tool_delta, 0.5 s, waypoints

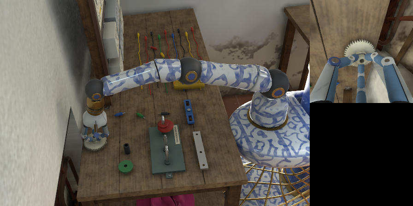R -318 993 926, -21 98 5, -92 -22 33, 19, tips 0 -16 146, 16 9 146, -16 9 146. Base. Camera 1037, -6 67 74, 100 8 0

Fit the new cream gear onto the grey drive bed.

R494455417502499503485t500508496i487493493m513493493 B500500500
